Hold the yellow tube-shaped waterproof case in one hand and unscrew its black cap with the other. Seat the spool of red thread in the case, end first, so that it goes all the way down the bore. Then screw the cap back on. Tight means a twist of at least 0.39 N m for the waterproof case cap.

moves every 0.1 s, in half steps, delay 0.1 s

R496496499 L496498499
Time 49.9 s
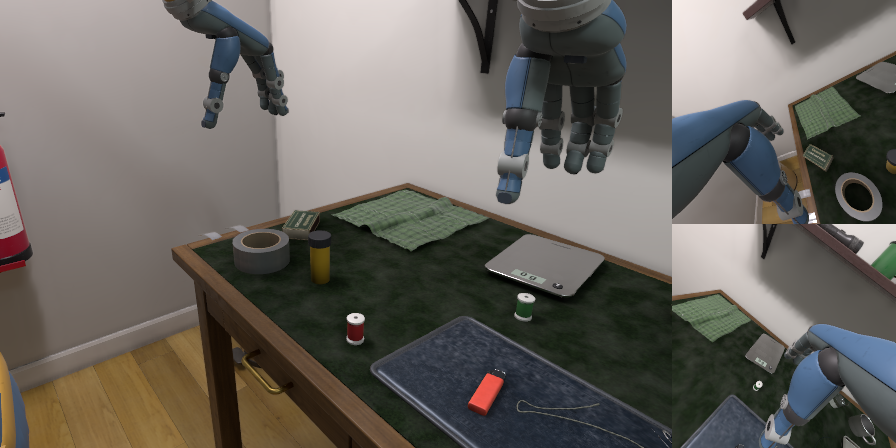C523 R567548407500600500566500576154t526483696i537667699m507668700r478668694e500401323 L454547507500600500434500425154t526517696i537333698m507332700r478331694e378399431

hold
Ri501500500m501500500r500484502
R497496500i503500500m502500500r500434490
Ri504500500m503500500r502406454 L497496500
Rm503500500r504420417
Rr504463426
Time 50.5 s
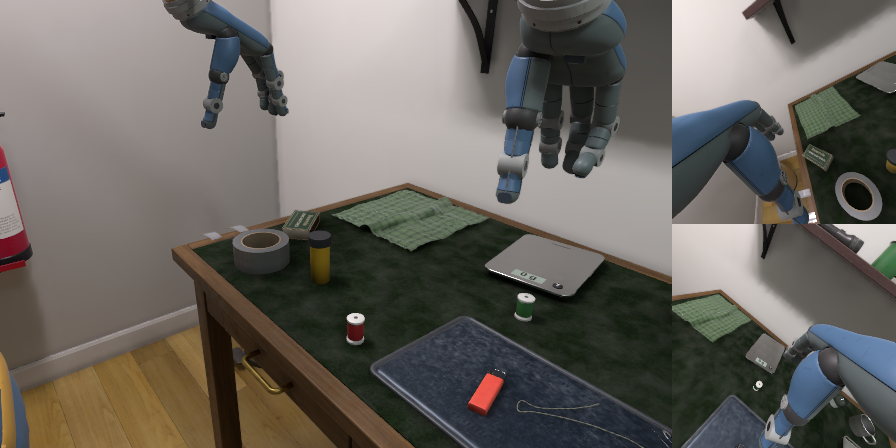C523 R567548407500600500566500576154t526483696i540667699m509668700r479584666e500401323 L454547507500600500434500425154t526517696i537333698m507332700r478331694e378399431

hold
Rr500500488
hold
hold
Li501500500m501500500r500517502
Li503500500m502500500r500566490
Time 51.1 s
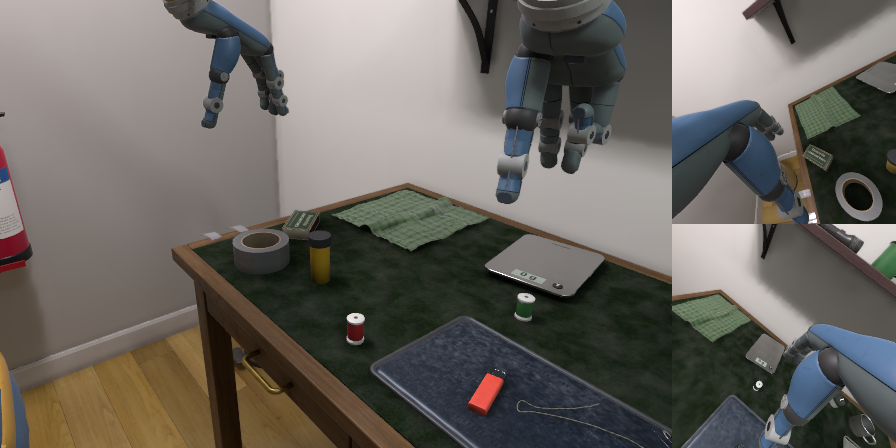C523 R567548407500600500566500576154t526482696i541667699m511668700r481564607e500401323 L454547507500600500434500425154t526517696i537333698m507332700r478331694e378399431

Li504500500m503500500r502594454
Lm503500500r504580417
Lr504537426
hold
Lr500499488
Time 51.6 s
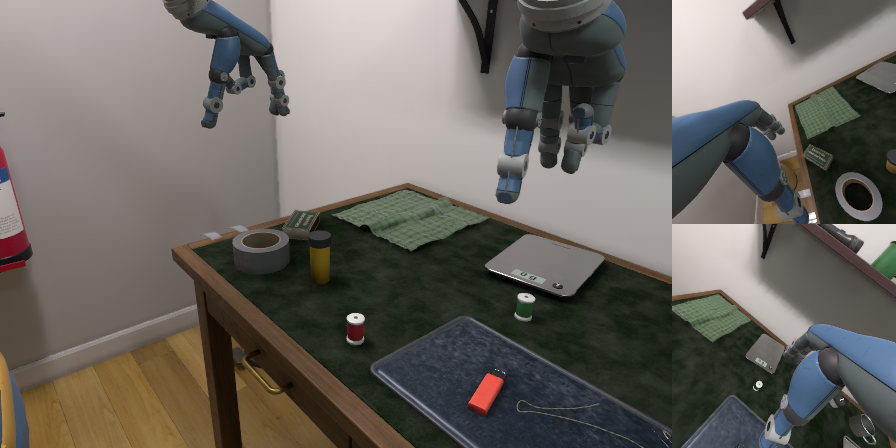C523 R567548407500600500566500576154t526482696i541667699m511668700r481564607e500401323 L454547507500600500434500424154t526517696i541333699m511332700r481436618e378399431

Lr500500497
hold
hold
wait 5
Re503512518
hold
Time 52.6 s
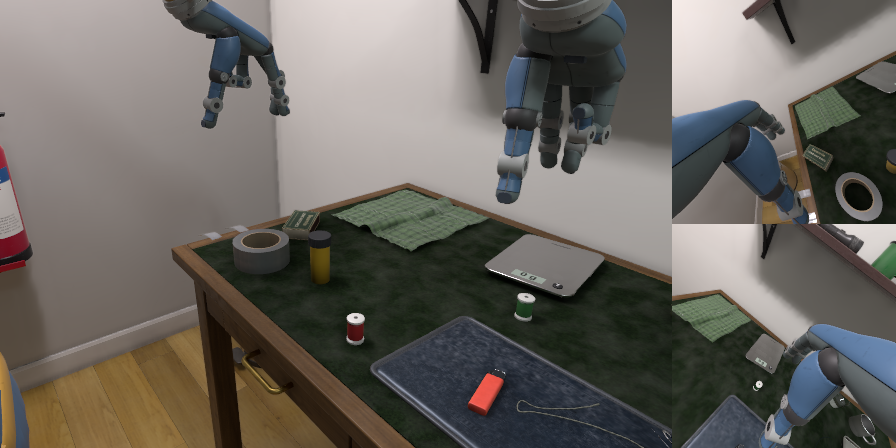C523 R567548407500600500566500576154t526482696i541667699m511668700r481564607e500401323 L454547507500600500434500425154t526518696i541333699m511332700r482436606e378399431

hold
hold
Re502510520
hold
hold
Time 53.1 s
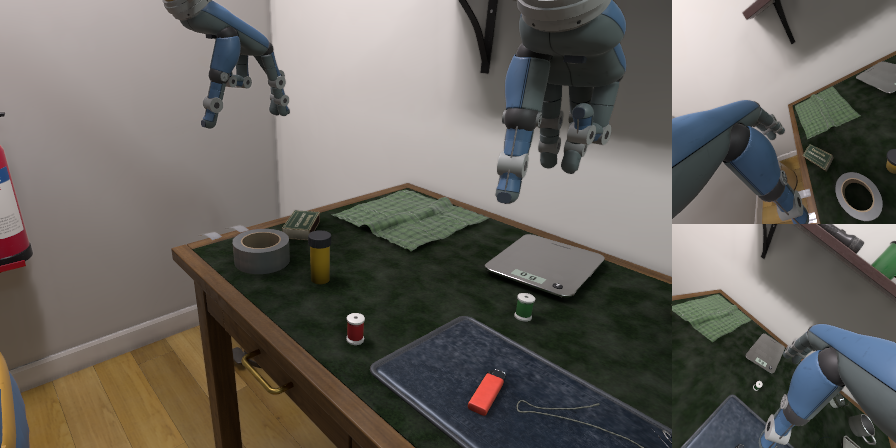C523 R567548407500600500566500575154t526482696i541667699m511668700r481564607e499401323 L454547507500600500434500425154t526518696i541333699m511332700r482436606e378399431

Re501510521
hold
Re497510526
hold
Re494510529
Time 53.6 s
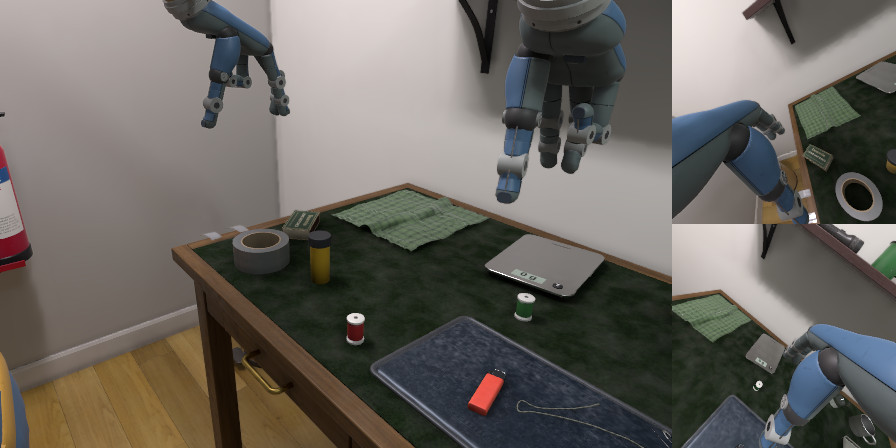C523 R567548407500600500566500575154t526482696i541667699m511668700r481564607e499401324 L454547507500600500434500425154t526518696i541333699m511332700r482436606e378399431

Re492510532
R494496501500502500500t500505501i501491501m500495500 L497498497500500497500t500495501i501509501m500505500
R485500506500508500500t500511502i501484501m500488500 L494502492498498493500t500489502i501516501m500512500
R470506517500518500500t500514502m500488500e485510540 L491508482494496485500t500486502m500512500
R445516532498534499500t500512501i500489500m500488500e483512548 L486518470489494473500t500488501i500511500m500512500
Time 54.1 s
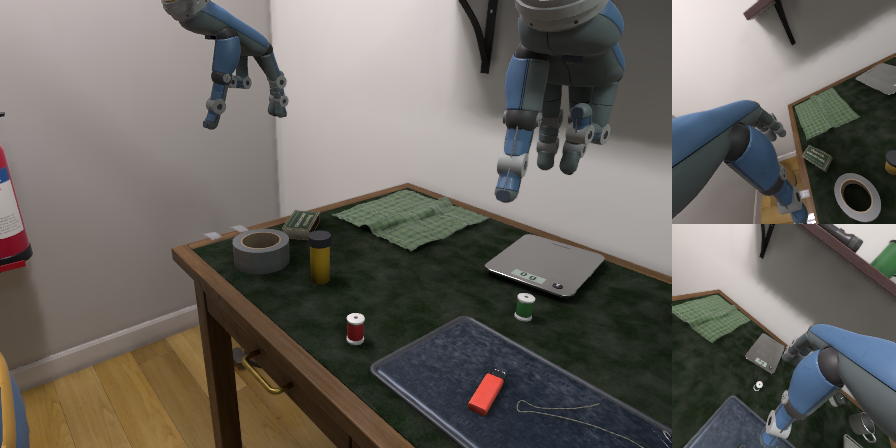C523 R567548408499600500567500574142t526489697i542654700m511660700r481564607e498400325 L454548506502600499435501424142t526511697i542346700m511341700r482436606e377399432

R424526549498548499500i500488500m500488500e469516573 L482526456483492460500i500512500m500512500e399528616
R402534562498558499500i500488500m500488500e440520611 L479536444478490451500i500512500m500512500e381548638
R397536568500564497500t500503498i500488500m500488500 L478540438475490446500t500497498i500512500m500512500e379572644
R393538570498568499500t500509499i500488500m500488500 L481544432472490443500t500491499i500512500m500512500e382596646
R390540570498570499500t500511500i500490500m500488500 L483546429471488440500t500489500i500510500m500512500e393620642
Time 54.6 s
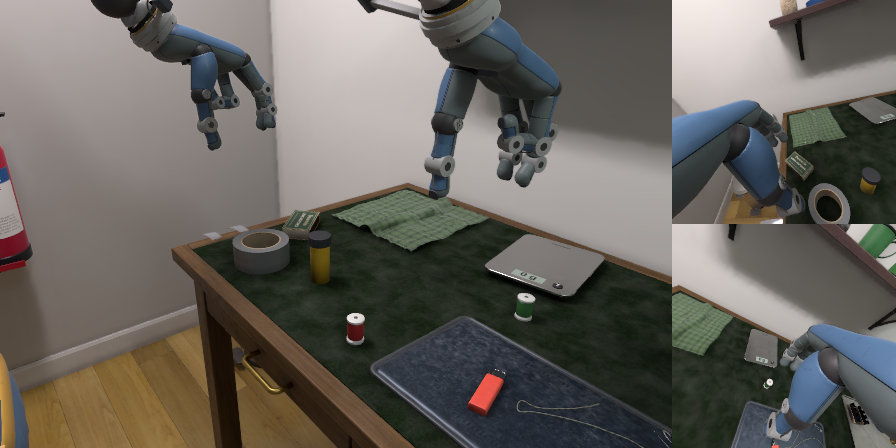C523 R550554420500600500591500542112t527501698i542636700m511641700r481564607e489401339 L453554495532594490442511419112t527499698i542364700m511359699r482436606e357403451

R388540573500570500500t500511500i500495500m500489500 L485548423470488439500t500489500i500505500m500511500e395650644
R388542573500570500500t500512500i500497500m500495500 L485550420470488439500t500488500i500503500m500505500e397680638
R391542573499570502500t500511500i500499500m500496500 L485550423470490439500t500489500m500504500e422690620
R391540573500568503500t500501500i500497500e493602587 L486550426471490440500t500498500i500503500e463688592
R397538568500564503500t499500500i500499500e521610572 L488546430473490442500t499500500i500501500e503674565
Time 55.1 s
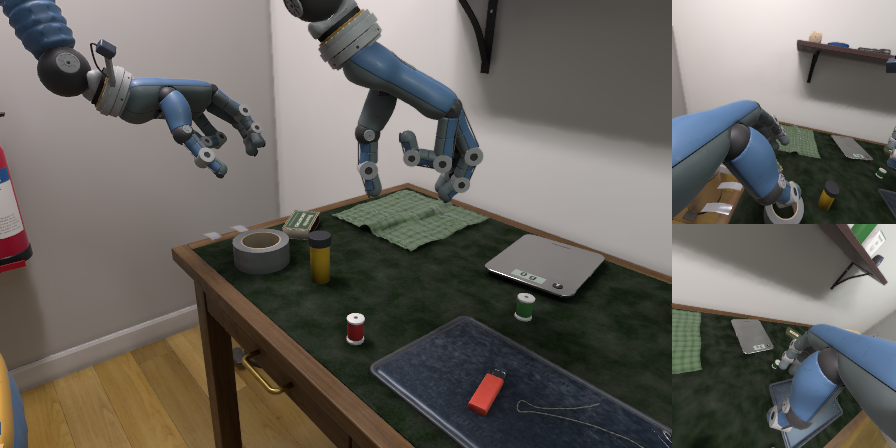C523 R527563435501600500599499489084t527519698i542628700m511629700r481564607e471412364 L452563480570568480456519412084t527481698i542372700m511371700r482436606e337431478

R409534560500558503500t500504500i500498500m500498500e538616560 L490544430475492448500t500496500i500502500m500502500e513670550
R419532555500554503500t501516499i499494500m500493499r500501496e538622555 L493540432475492451500t501484499i499506500m500507499r500499496e511672537
R421528554503552503500t500503500i500499500m500499500r500501500e534628554 L492540437478492454500t500497500i499500500m500501500r500499500
R420530556503552503500t500499500i500503500m501502500r500500501e524638553 L491542438478492454500t500501500i500497500m500498500r500500501
R424532554503554503500e512650554 L491542438478492454500
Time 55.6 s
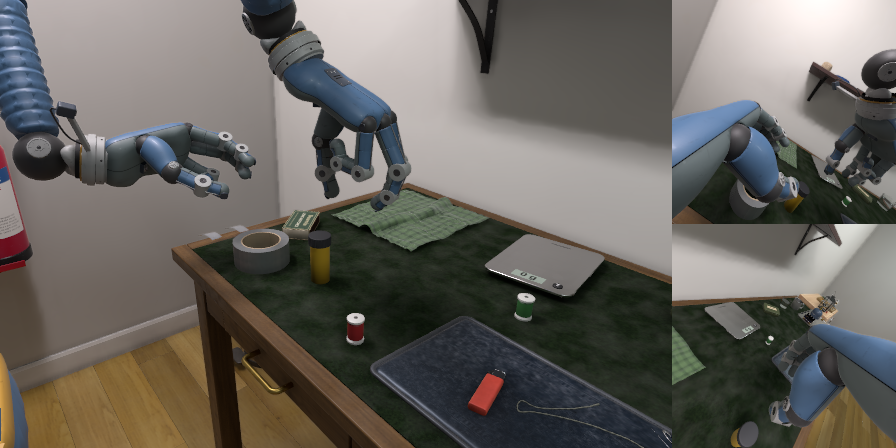C523 R507570449501600499585498447073t527525698i541624700m511624699r481565605e474434377 L451571466591534478470518406073t527474698i541376700m511376699r482435605e338467489

R430536551503556503500m500502500e495656553 L494542435477492453500
R440542541504550501500e481648549 L496540439480492455500t500501500
R456544528504532501500 L497532451485494464500
R476540514 L495520465489496475500
R491528505 L498508477
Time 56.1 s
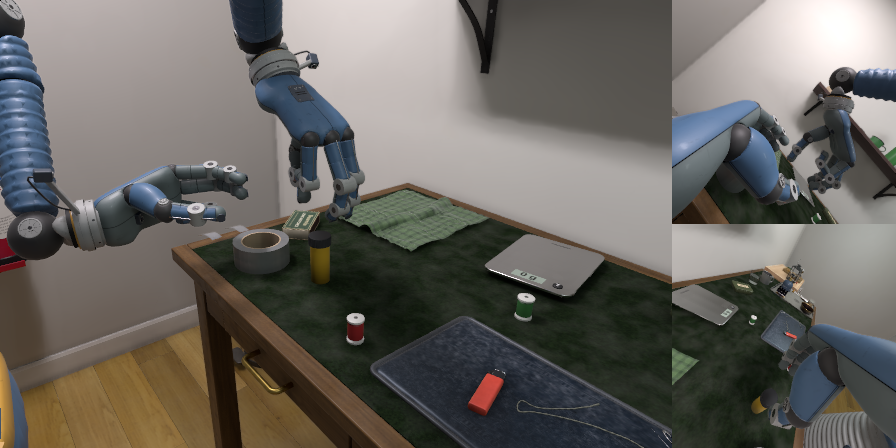C523 R493579458500600498561499421080t526522698i542628700m511627699r481565607e472462387 L450577456598501481481513403080t527478698i542372700m511373699r482435606e343502488

R500516500
hold
R503502497
hold
hold
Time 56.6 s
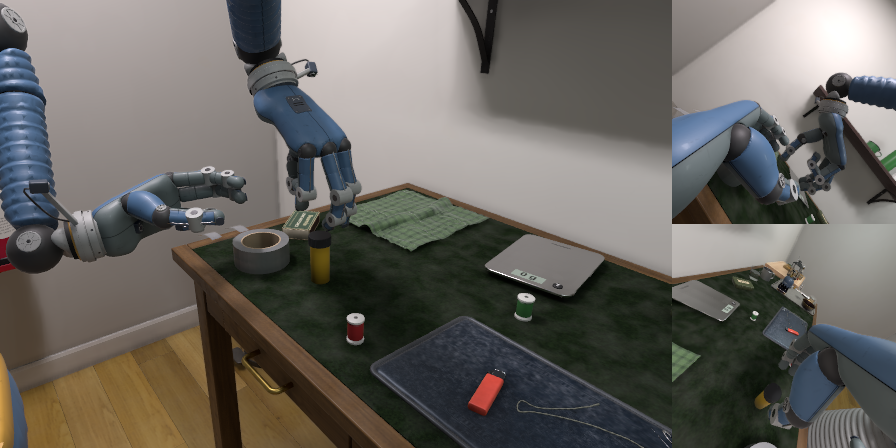C523 R492582459500600500562500421080t526522698i542628700m511627699r481565607e471465388 L450578454598498482482512402080t527478698i542372700m511373699r482435606e344508486

hold
hold
hold
L501496496
L499494494
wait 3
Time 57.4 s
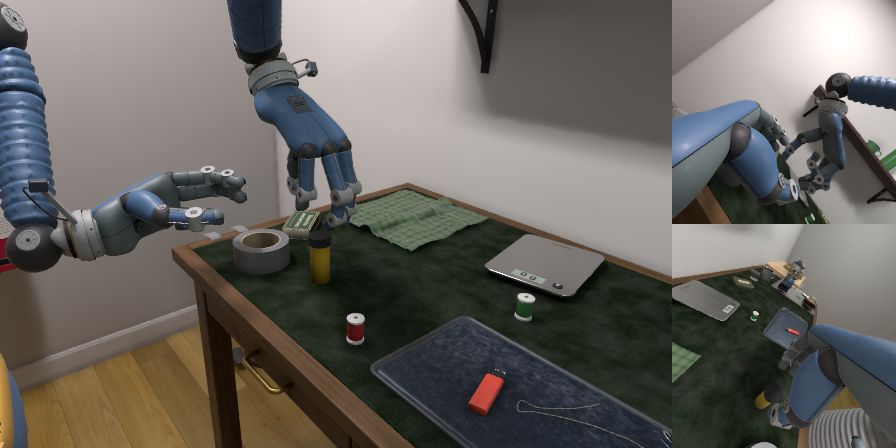C523 R492582459500600500562500421080t526522698i542628700m511627699r481565607e471465388 L450578454598498482482512402080t527478698i542372700m511373699r482435606e344507486

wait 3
R499506494t500509500i500492500m500492500
R499516494t500513500i500488500m500488500
R501534493t500512500i500488500m500488500
R502546494t500503500i500499500m500499500
R502548494t501512498i499494499m500495499r500500496
R501542496t500498500i500499500m500499500r501500500
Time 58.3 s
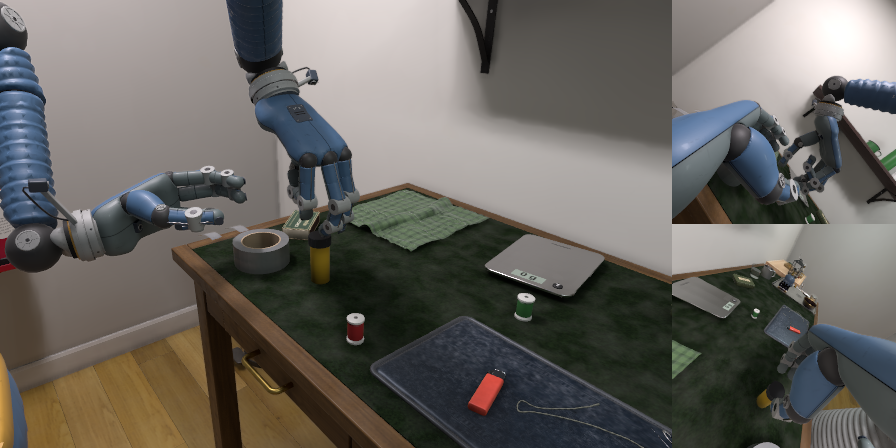C523 R493587459500600500561500421056t527534698i542616700m511616699r481565607e471469389 L450578454598498482482512402080t527478698i542372700m511373699r482435606e344507486

R501526496t500509498i500492499m500493498r500500498
R499516494t499497501i501500501m500500501r500500502
Rt500507499i500497499m500497499r500500499
Rt500496501i500502500m500502501r500500502
hold
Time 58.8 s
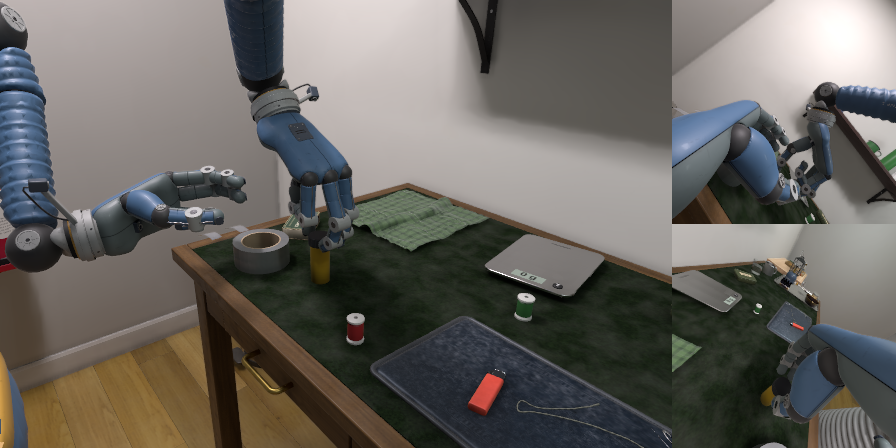C523 R493594459500600500561500421048t527539697i542612700m511613699r482565605e471474389 L450578454598498482482512402080t527478698i542372700m511373699r482435606e344507486

hold
Rt500504500i500497500m500496500 Lt500495500i500505500m500505500
Rt500505500
Rm500496500 Lt500495500i500505500m500505500
Rt500503500i500497500m500496500 Lt500499500i500501500m501500500
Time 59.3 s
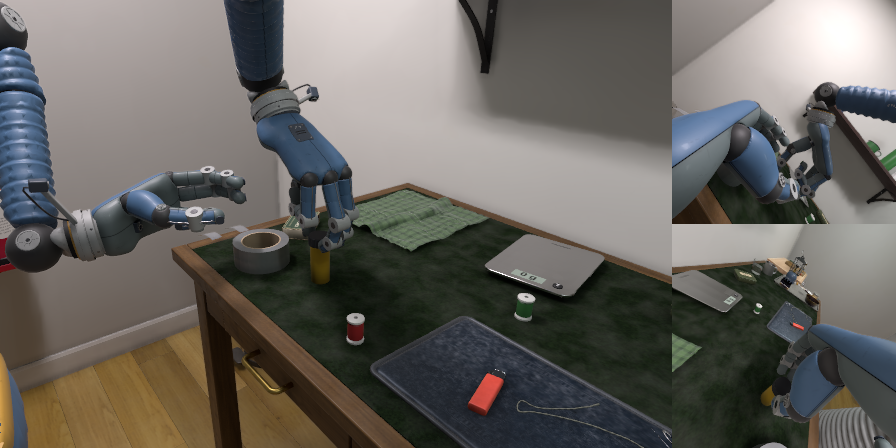C523 R493594459500600500562500421045t527540698i542611699m511610699r482565607e471474389 L450578454598498482482512402073t527475698i542376700m511376699r482435606e344507486

Rt500503500i500497500m500496500 Lt500493499i500504499m500503499r500500498
Rt500503500m500496500 Lt500498500i500502500m500501500r500500501
Rt500503500i500497500m500496500 Lt500493500i500504500m500504500r500500499
Rt499499500i500497500m500501500 Lt500501500i500499500m500499500r500500501
Ri500497501 Li500499500m500500501
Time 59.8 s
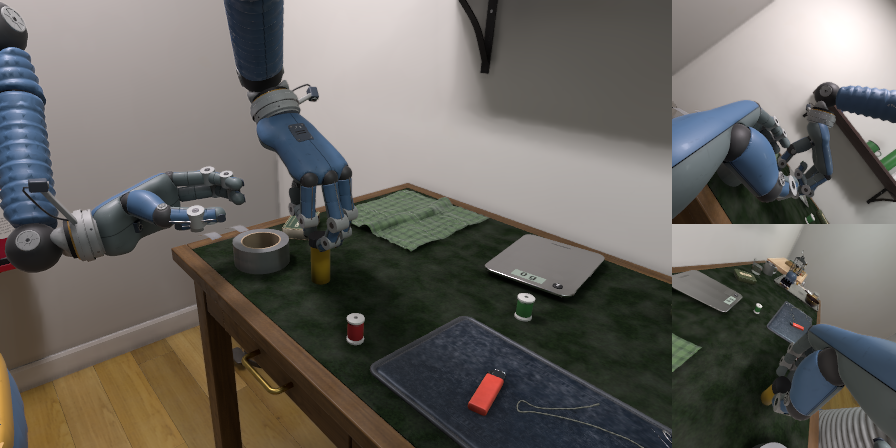C523 R493594459500600500562500421037t527543698i542607699m511606700r482565607e471474389 L450578454598498482482512402064t527470698i542380700m511379699r482435606e344507486

Ri500497501 Lm500499500
Ri500500501
Rt501511498i499496499m500495499r500500498
Rt502519495i499493497m500491497r500500495
Rt501514497i499494498m500494498
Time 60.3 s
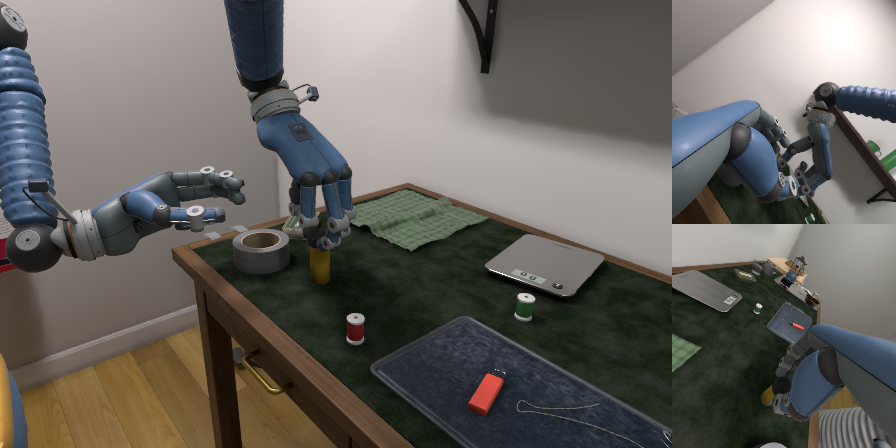C523 R493594459500600500562500421037t526543698i542604700m511606699r482565606e471474389 L450578454598498482482512402066t527470698i542379700m511379699r482435606e344507486

R498490496t501515496i499492497m500493497r500500495
R498480496t501518496i499490497m500491497r500500495
R499460494t502520495
R501436493t502521495i499489498m499490497r500501496
R500418490502514501500t502523494i498489497m499489496r500501496
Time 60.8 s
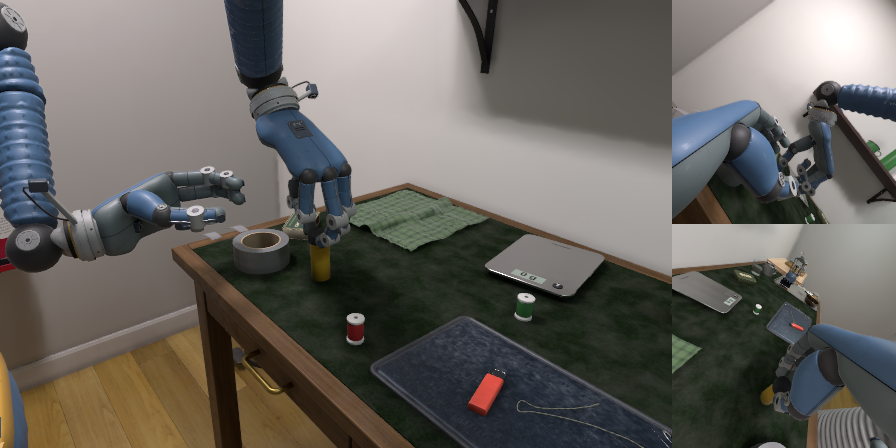C523 R493592459500600500562500421033t526545697i542604699m511605699r482565598e471472389 L450578454598498482482512402066t527470698i542379700m511379699r482435606e344507486

R497410485503538503500t502526493i498487497m499487496r500501496
R496414476506566502500t503529492i498485496m500486495r500501496
R496420471507590501500t503529491i498485495r500501497e513516497
R494428466509602502500r500502497e526516493
R494434464507608504500e539508481
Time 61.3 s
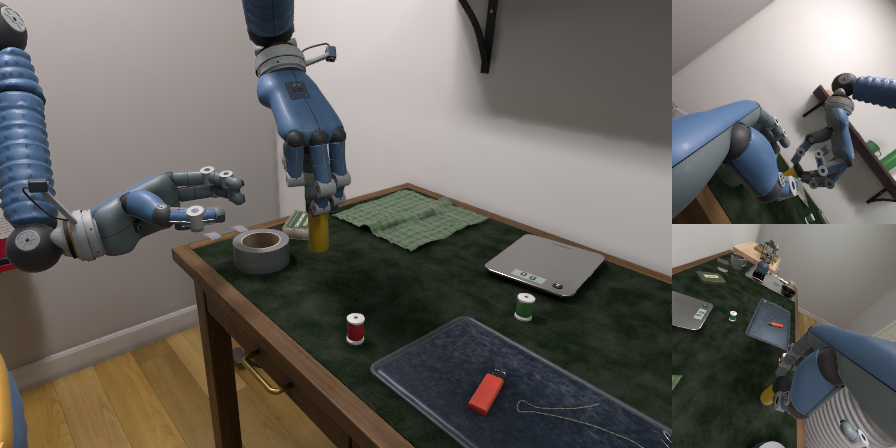C523 R492575456501600504534504406032t527546697i542604700m511605699r482567592e475464386 L450578454598498482482512402066t527470698i542379700m511379699r482435606e344507486

R493442461508608506500e564500467 L507496495
R493452458508608509500e588496450 L519496492
R492464457510606510500e613500432 L543496489
R492474457508600512500e626514417 L570496485
R494480464507582511500e610522420 L589496480
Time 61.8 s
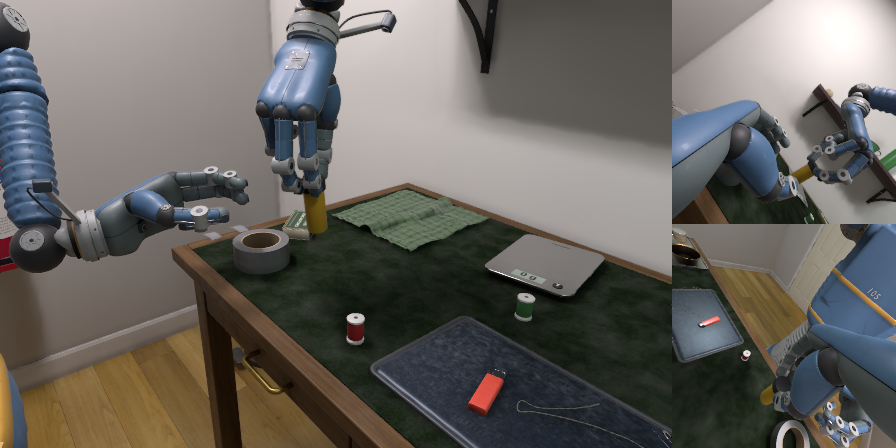C523 R490564450505599510456511411032t527546697i542603699m511605699r482568590e491457376 L453578453598498482482512402066t527470698i542379700m511379699r482435606e346508486

R496486471504560511500e582528435 L599496478
R497490482502538510500e549530463 L588496482
Re523528485 L567496485
L540496489
hold
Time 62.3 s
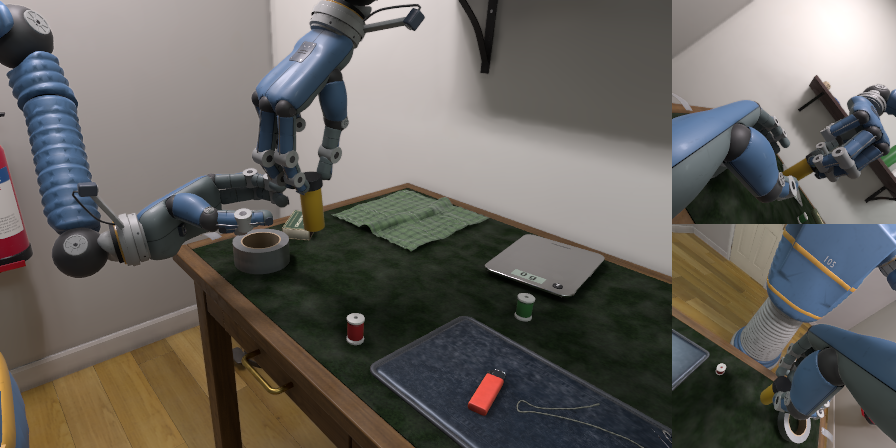C523 R490561445505599511422511439032t527546697i542603699m511605699r482568590e509458362 L472577450598497481482512402066t527471698i542379700m511379699r482435606e358510482

L504498495
R498496496
R498496496
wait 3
R499496494
hold
R499494494
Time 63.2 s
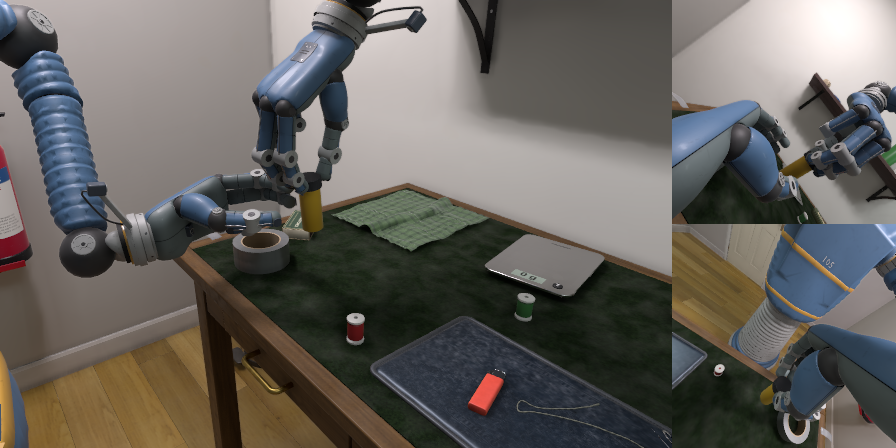C523 R489561444504599511421510439032t527546697i542603699m511605699r482568590e510458362 L474577449598498482482512402066t527471698i542379700m511379699r482435606e360510481

hold
hold
hold
L505498497t500496500i500504500m500503500
L515496494i500505500m500504500
L529496490t500496500m500504500
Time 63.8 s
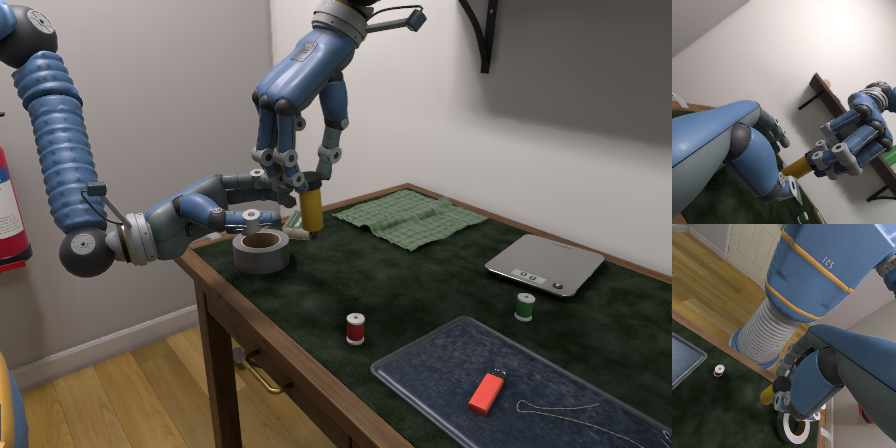C523 R489561444504599511421510439032t527546697i542603699m511605699r482568590e510458362 L474578449598498482482512402065t527470698i542380700m511380699r482435606e360510481

L543496486t500497500i500505500m500504500
L550496484t500497500i500504500m500504500
L551494482i500504500m500504500
L543494486t499497500i500504500m500504500
L529496490t499497500i500504500m500504500
